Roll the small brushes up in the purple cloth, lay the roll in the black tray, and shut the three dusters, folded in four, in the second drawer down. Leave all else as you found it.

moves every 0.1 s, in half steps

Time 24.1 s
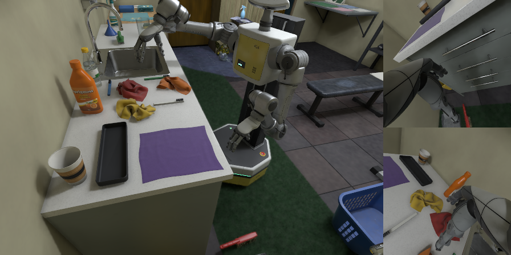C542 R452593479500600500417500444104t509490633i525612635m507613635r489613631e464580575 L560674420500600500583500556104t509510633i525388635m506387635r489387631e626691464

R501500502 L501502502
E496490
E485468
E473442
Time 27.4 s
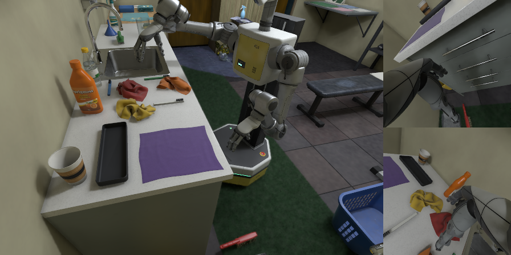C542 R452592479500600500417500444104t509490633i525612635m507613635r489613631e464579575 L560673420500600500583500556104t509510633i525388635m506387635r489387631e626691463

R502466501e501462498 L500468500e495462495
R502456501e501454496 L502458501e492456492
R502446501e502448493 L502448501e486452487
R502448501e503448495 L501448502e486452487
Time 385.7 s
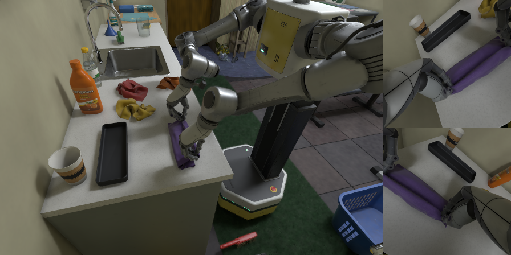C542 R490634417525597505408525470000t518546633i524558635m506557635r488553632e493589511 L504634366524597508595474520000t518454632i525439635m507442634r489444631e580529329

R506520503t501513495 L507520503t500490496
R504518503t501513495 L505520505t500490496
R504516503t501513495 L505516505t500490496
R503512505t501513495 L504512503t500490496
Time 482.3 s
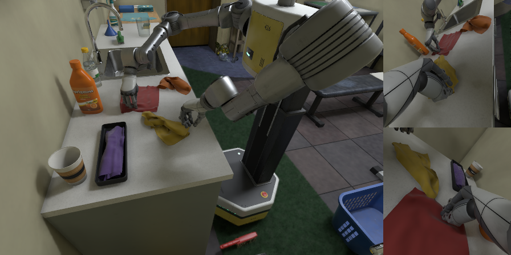C542 R429643450500600499491499400000t518549634i526556636m506553634r489551632e472574549 L501630402499600502585502447017t516462634i526429637m507430637r488428633e548525325

Rt501515494 L466476520498476500500t495533500i499476499m500476499
Rt501515494 L465474522498476500500i499489498m500489498r500488498
Rt501515494 L468478520498476502500t499507499i498497499m500496499r500493499
Rt501515494 L468486520500476502500
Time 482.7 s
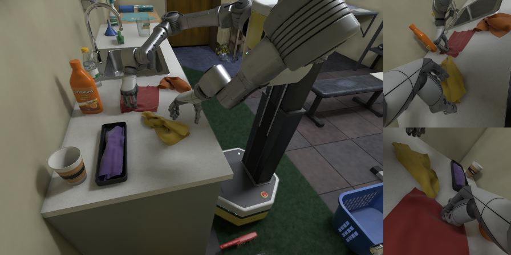C542 R429643450500600499491499400000t518549634i526556636m506553634r489551632e472574549 L494624406499600501593501462074t511494634i525404636m507405635r488405632e541520331

Rt501515494 L468492518500474502500e462482537
Rt501515494 L468498518500474502500
Rt501515494 L468502520500476500500
Rt501515494 L468504520500476500500
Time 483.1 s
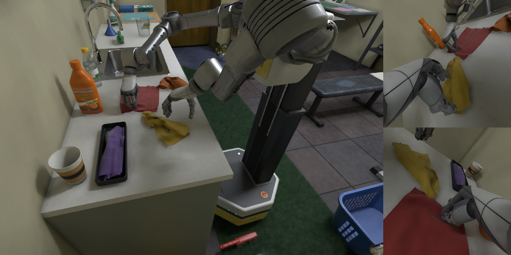C542 R429643450500600499491499400000t518549634i526556636m506553634r489551632e472574549 L487623410499600501598502480074t511494634i524404636m507404635r488404632e533519338

Rt501515494 L468504518498476502500
Rt501515494 L470504519498476502500
Rt501515494 L470504519500476500500
Rt501515494 L470504519500476500500e467490543
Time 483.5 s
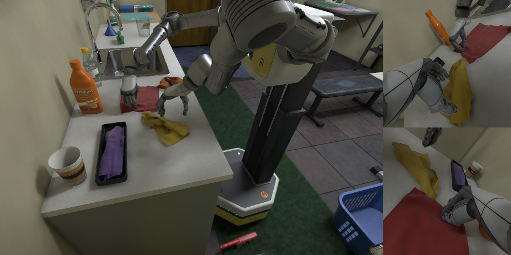C542 R429643450500600499491499400000t518549634i526556636m506553634r489551632e472574549 L481624414499600500600501498074t511494634i524404636m507404635r488404632e525519346

Rt501515494 L470506519500476502500e467490546
Rt501515494 L468506518500476502500
Rt501515494 L468504518498476500500
Rt501515494 L470504519498476500500
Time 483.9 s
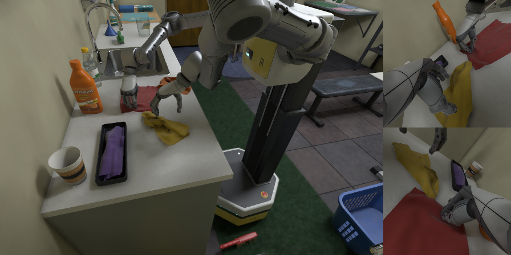C542 R429643450500600499491499400000t518549634i526556636m506553634r489551632e472574549 L474624417499600500599501515074t511494634i524404636m507404635r488404632e518518356

Rt501515494 L470504519500476500500
Rt501515494 L468504518500474502500
Rt501515494 L468504518500474502500
Rt501515494 L470504519500476502500e477496546
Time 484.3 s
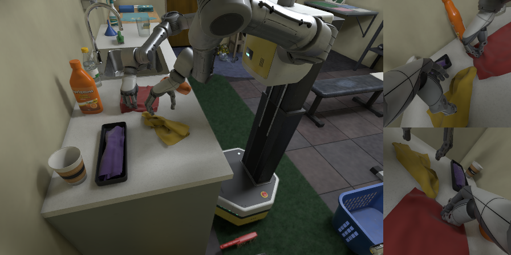C542 R429643450500600499491499400000t518549634i526557636m506553634r489551632e472574549 L467625421498600500594502533074t511494634i524404636m507404635r488404632e513519364

Rt501515494 L475504515500480500500
Rt501515494 L479504512500484500500
Rt501515494 L486504508500490500500
Rt501515494
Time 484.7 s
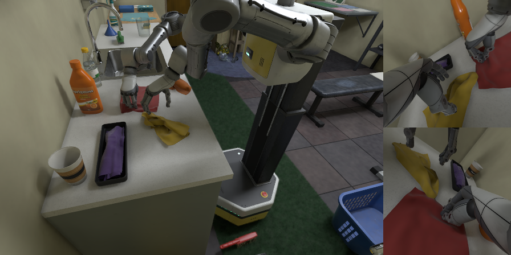C542 R429643450500600499491499400000t518549634i526557636m506553634r489551632e472574549 L463625424499600500589501545074t511494634i524404636m507404635r488404632e509519371

Rt501515494
Rt501515494
Rt501515494
Rt501515494
Rt501515494
Rt501515494 L500502498
Rt501515494
Rt501515494 L500504498
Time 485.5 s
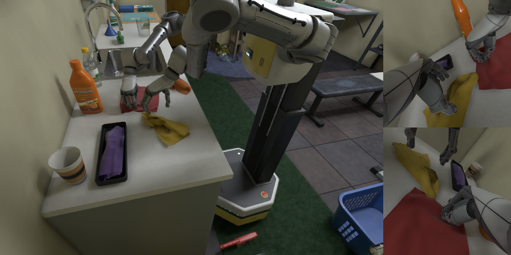C542 R429643450500600499491499400000t518549634i526557636m506553634r489551632e472574549 L462625424498600500589502545074t511494634i524404636m507404635r488404632e509519371

Rt501515494
Rt501515494
Rt501515494 L500502500498498500500t500501500i500499500m500498500r500498500
Rt501515494 L495508503t499505500i500495500m500495500r500495500
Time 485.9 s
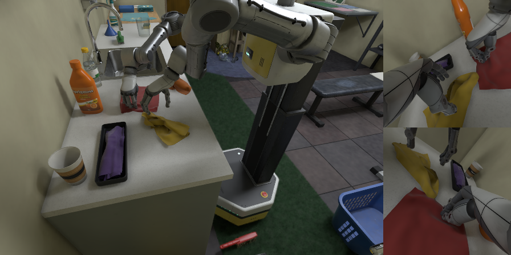C542 R429643450500600499491499400000t518549634i526557636m506553634r489551632e472574549 L462625424499600499589502545075t511495634i524403636m507403635r488403632e509519371

Rt501515494 L491514506500498500500t499506500i500494500m500493500r500493500
Rt501515494 L486522509500496500500
Rt501515494 L482528511500494500500
Rt501515494 L479530512500494500500
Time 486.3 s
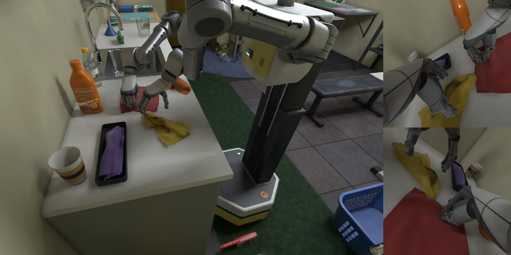C542 R429643450500600499491499400000t518550634i526557636m506553634r489551632e472574549 L459630426499600499588501548087t510500634i524398636m507397635r488396632e507523374

Rt501515494 L481532513500496502500e485522524
Rt501515494 L486534511500496502500e488520520
Rt501515494 L489534506e489526514
Rt501515494 L493536503e491528506
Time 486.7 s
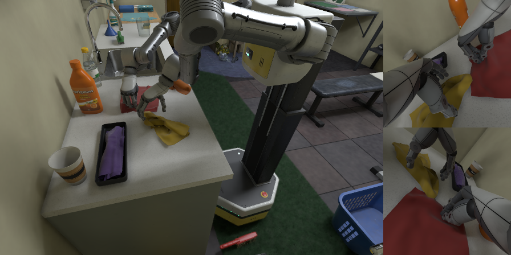C542 R429643450500600499491499400000t518550634i526557636m506553634r489551632e472574549 L456636428499600498587502550087t510501634i524398636m507397635r488396632e504528378

Rt501515494 L498538500e493524505
Rt501515494 L500534500
Rt501515494 L500524500
Rt501515494 L500512500
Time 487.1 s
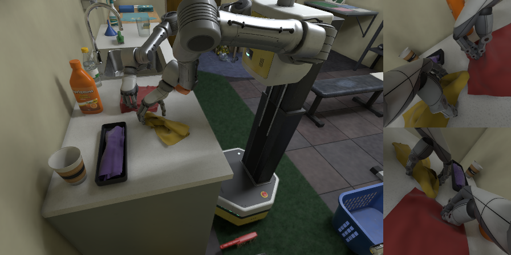C542 R429643450500600499491499400000t518550634i526557636m506553634r489551632e472574550 L456642428499600498587502550087t510501634i524398636m507397635r488396632e502534380

Rt501515494 L502506498
Rt501515494
Rt501515494m500497499
Rt501515494
Rt501515494 L500504500
Rt501515493
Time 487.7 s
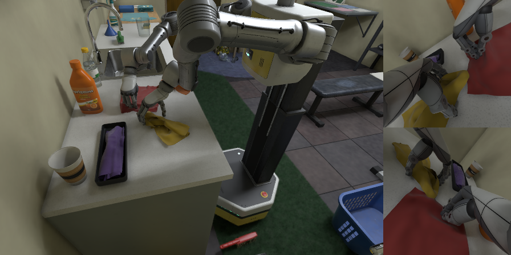C542 R429643450500600499491499400000t518550634i526557636m506553635r489551632e472574550 L456643428498600499587502550087t510501634i524398636m507397635r488396632e502534379

Rt501515493
Rt501515494 L500504498
Rt501515494
Rt501515494 L500504498
Rt501515494
Rt501515494
Rt501515494
Rt501515494
Rt501515494 Lt500498500i500501500m500502500r500501500
Rt501515494 Lt501495500i500504500m500505500r500504500
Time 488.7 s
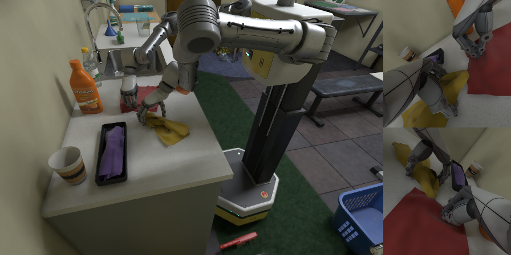C542 R429643450500600499491499400000t518550634i526557636m506553635r489551632e472574550 L456643428498600499587502550086t510500634i524398636m507397635r488397632e502535379

Rt501515494 Li500504500m500505500
Rt501515494 Lt501496500i500504500m500504500r500504500
Rt501515494 L502504500t500488500i500506500m500504500r500505500
Rt501515494 L502506500t501476499i500513500m500507500r500507500
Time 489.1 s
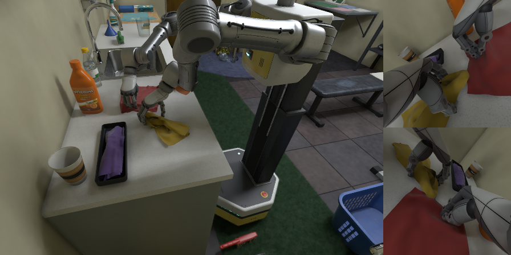C542 R429643450500600499491499400000t518550634i526557636m506553635r489551632e472574550 L456643428498600499587502550073t511493634i524404636m507403635r488402632e502535379

Rt501515494 L500508500t501475498i500514500m500509500r500507500
Rt501515494 L500508498t501484498m500508499r500508500
Rt501515494 L500508498t500493499i500507499m500509500r500509500
Rt501515494 Lt499499500m500508500r500511500
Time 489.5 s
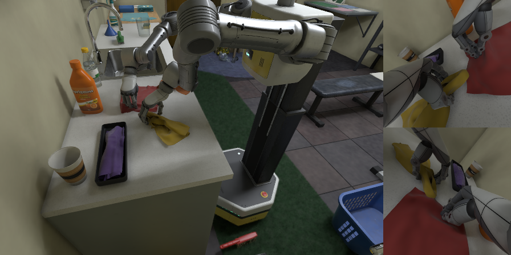C542 R429643450500600499491499400000t518550634i526557636m506553635r489551632e472574549 L456643428498600499587502550040t515472632i524417635m506414634r488412632e502535379

Rt501515494 Lt499502501r500509500
Rt501515493 Lt498505501i500498500m500500501r500503500
Rt501515493 Lt498512502i500493501m500494501r500495500
Rt501515494 Lt497516501i500490501m500492500r500490500
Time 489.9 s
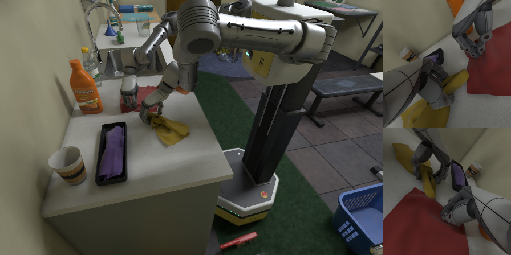C542 R429643450500600499491499400000t518550633i526557636m506553635r489551632e472574549 L455643428498600499587502550039t515473633i524418635m506417636r488418632e502535379

Rt501515494 Lt497517501m500493500
Rt501515494 Lt497516500
Rt501515494 L502506498t498514500
Rt501515494 Lt498512500
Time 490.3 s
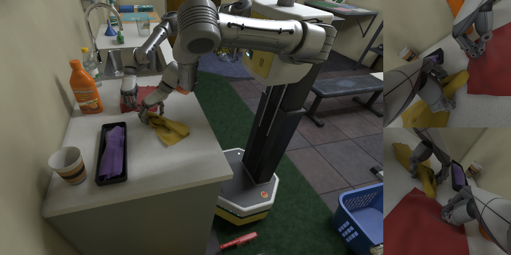C542 R429643450500600499491499400000t518550634i526557636m506553635r489551632e472574549 L455643428499600499587502550062t512488634i524410636m507410636r488410632e502535379

Rt501515494 Lt500499501i500501500m500502500r500502500
Rt501515494 Lt501495500i500505500m500505500r500505500
Rt501515494 Lm500505500
Rt501515494 Li500504500m500504500r500504499
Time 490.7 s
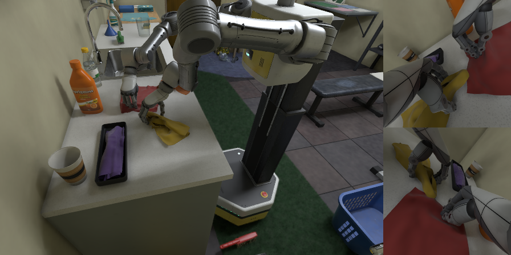C542 R429643450500600499491499400000t518550634i526557636m506553635r489551632e472574549 L456643428499600499587502550060t512490634i524414636m506414636r488414632e502535379

Rt501515494 Lt501495500
Rt501515494 L500504500t501494500r500501500
Rt501515494
Rt501515494 Lt501494500
Rt501515494 Lt500493500i500504500m500503500r500503500
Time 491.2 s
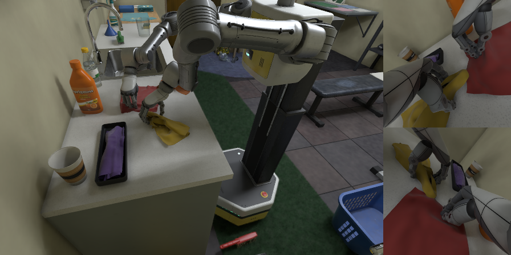C542 R429643450500600499491499400000t518550634i526557636m506553635r489551632e472574549 L456643428499600499587502550054t513486634i524416636m506416636r488416632e502535379

Rt501515494 L500506498t501484499i500510499m500506499r500507500
Rt501515494 Lt502476496i499514497m500508498r500507500
Rt501515494 Lt503469493i499517496m500511498r500507500
Rt501515494 L500504498t502475492i499515496m500511498r500507500
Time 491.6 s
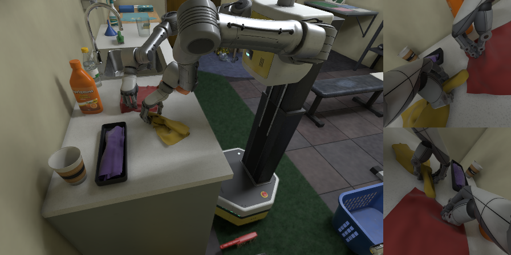C542 R429643450500600499491499400000t518550634i526557636m506553635r489551632e472574549 L456644428499600499587502550019t517463631i524430633m506425634r488423632e502535379

Rt501515494 Lt500484495i500512498m500510499r500508500
Rt501515494 L500504500t499491498i500509499m500508499r500508500
Rt501515494 Lt499492498i499509498m500507499r500507500
Rt501515493 Lt499495499i499508499m500505500r500507500
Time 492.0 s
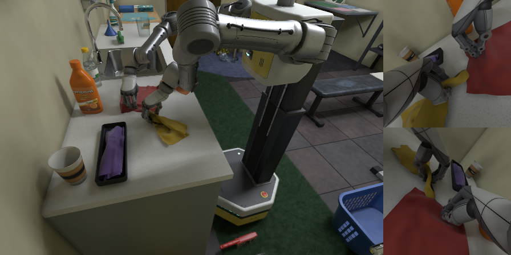C542 R429643450500600499491499400000t518550634i526557636m506553635r489551632e472574550 L456644428498600499587502550000t518453629i524438633m506436633r488433632e502536379

Rt501515493 L500504498t498500501i500505500r500506500
Rt501515494 L500506498t498503502i500503500m500501501r500505500
Rt501515494 Lt498504502i500502500m500501501r500504499
Rt501515494 Lt499502501i500503500m500501501r500504499
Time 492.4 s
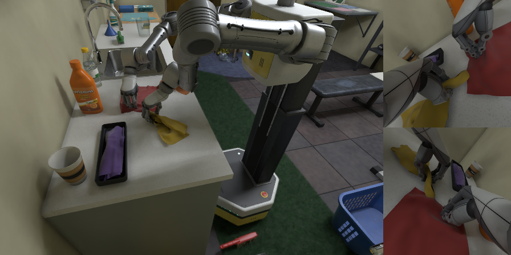C542 R429643450500600499491499400000t518550634i526557636m506553635r489551632e472574549 L455644428498600498586503550003t517458632i524440634m506438634r488440631e502536379

Rt501515494 Lt499499500m500502500
Rt501515494 Lt500495499i500504499m500503500r500502500
Rt501515494 Lt501485495i499509496m500505498r500502500
Rt501515494 Lt502478491i498514494m499507497
Rt501515494 L504506501t502478490m499507497r500502500
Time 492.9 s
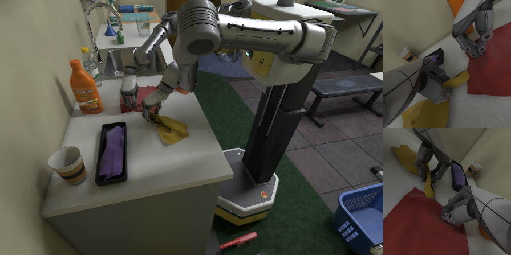C542 R429643450500600499491499400000t518550634i526557636m506553635r489551632e472574549 L455644427498600498586503550000t518456632i525441634m506440634r489443631e502536379

Rt501515494 Lt502479490i497515494m500508497
Rt501515494 Lt502479490m500508497r500502500
Rt501515494 Lt502478490i497516494
Rt501515494 Lt502478490i498517494m499508497r500502500
Rt501515494 Lt502477490
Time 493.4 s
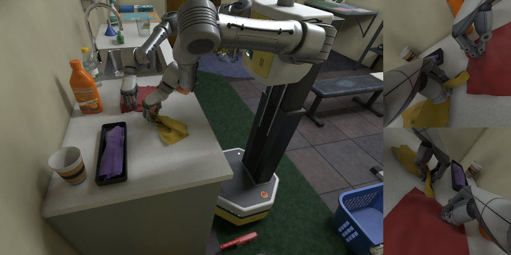C542 R429643450500600499491499400000t518550634i526557636m506553635r489551632e472574549 L456643428498600499587503550000t518456632i524441635m506442634r489445631e502535379

Rt501515494 Lt502476490i498517493r500502500
R501524504t501515494 Lt502475489i497517493m500508496
R501528504t501515494 Lt502475489m500509496r500502500
R501532504t501515494 Lt502475489
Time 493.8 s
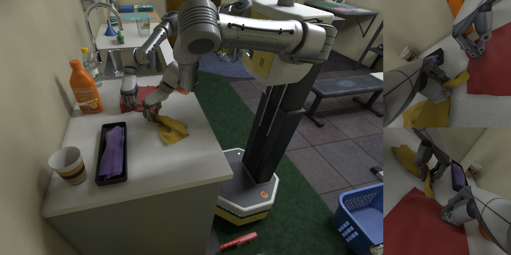C542 R429643450499600498491498400000t518549634i526556636m506553634r489551632e472574549 L456643428498600499587503550000t518456632i524441635m506443635r488446632e502535379

R501536504t501515494 Lt503475488i498519492
Rt501515494 Lt503474488m500509496r500501500
R503538507t501516494 Lt503474488
Rt501516494i497489496 Lt503473488i492513494m499511495r500501500
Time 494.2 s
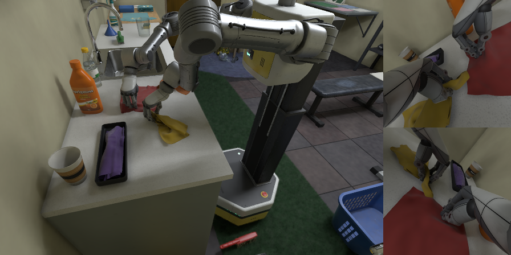C542 R429643450499600498491498400000t518549634i526556636m506552634r489551632e472575549 L456643428498600498587503550000t517457633i530446634m507442636r488447632e502536379

Rt501516494 Lt503473488
Rt502516494m500498499 Lt503473488i492514494
R503538507t502516494 Lt503473488i493516493
Rt502516493 Lt503474488
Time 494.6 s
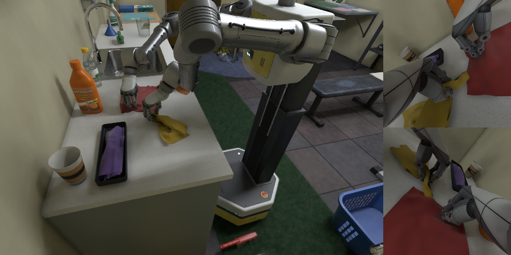C542 R429643450499600498491498400000t518549634i527555636m506552634r489551632e472575549 L456643428498600499587503550000t518455633i525442636m506443636r488448632e502536379

Rt502516493 L498504498t503474488i496519492
Rt502516493 L501502496t503473487i499521491
Rt502516494 L503502494t503473487
Rt502516494i496489496 L505500495502500498500t503473487m500509495
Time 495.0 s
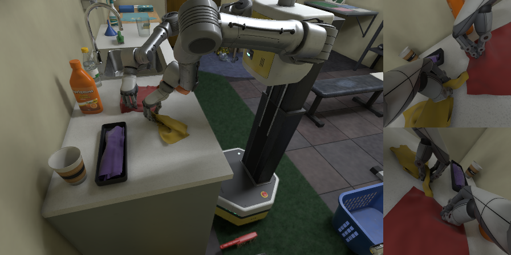C542 R429643450500600498491498400000t518549634i527555636m506552634r489551632e472575549 L456643428498600499587502550000t518455633i529444636m506444636r488448632e502535379

Rt502516494 L505498495t503474487i492517492
Rt502516493 L507498493t503473488m499511495
Rt502517493m500497499 L509500494500498500500t503474488
Rt502517493 L509502494t503474488
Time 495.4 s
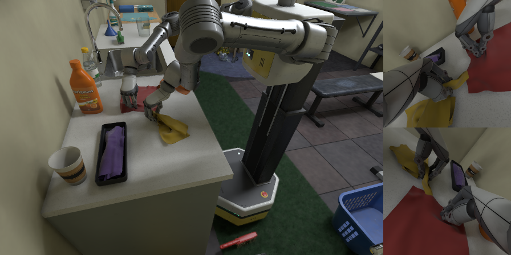C542 R429643450500600498491498400000t518549634i526555636m506552634r489551632e472574549 L458642427499600499586502551000t518454633i531444636m506443636r488448632e503534377

Rt502517493 L509502494500498500500t503474487e505504485
Rt502517493 L510502492500498498500t503474487e507510475
Rt502517493 L510504490500496498500t503474487e507510475
Rt502516493 L510502490t503474487e505502483
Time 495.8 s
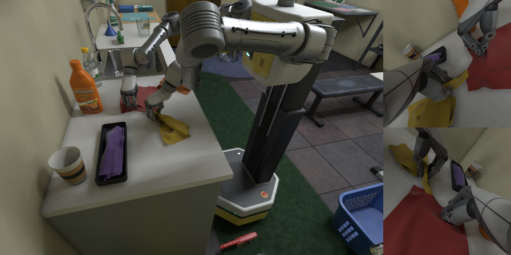C542 R429643450500600498491498400000t518549634i526555636m506550633r489551632e472575549 L459642426499600500585501552000t518454633i531443636m505444636r488448632e504537374

R503538507t502517493 L514504490498498500500t503474487
Rt502516493 L514504489498498500500t503474487
Rt502516493 L515504487500498500500t503474488
Rt502516493 L515502487500498500500t503474488i489519492
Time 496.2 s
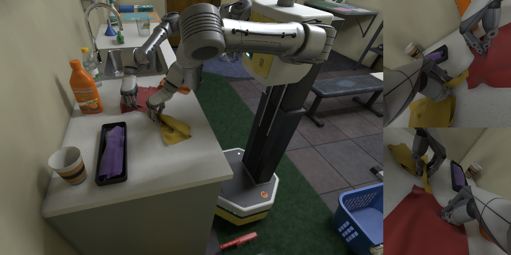C542 R429643450500600497492497400000t518550634i526556636m506550633r489551632e472575549 L461642425498600499584502554000t518453633i532442636m505443636r488448632e504537373

Rt502516494i496488495 L517504487500498498500t503475488
Rt501516494 L517504487500498498500t503475488
Rt501516494 L517504485500498500500t503475488i489522491m500512494
Rt501516494 L517504485498498500500t503475488
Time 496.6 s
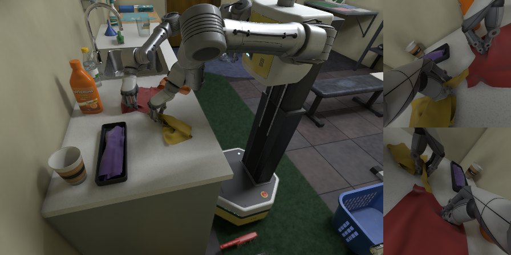C542 R430643449500600497492497400000t519551634i527557637m506550634r489551632e472575549 L463641424498600500583502555000t518452633i532439637m505443636r488448632e505537372

Rt501515494 L517504485498496498500t503475488
Rt501515494 L517504485t503476488i490525490
Rt501515494 L517504485t503476488
Rt501515494 L515504485t502476487
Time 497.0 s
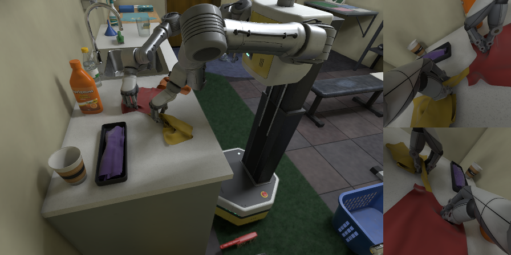C542 R430643449500600497492497400000t519551634i527558637m506551634r489551632e472575549 L465641423499600500582501557000t518452633i527436638m505442637r488448632e505537371

Rt501514494 L498502498500500500500t502476488i494528489
Rt501514494 Lt502476488
Rt501514494 L503504496t503475488m501513494
Rt501514494 Lt503475488
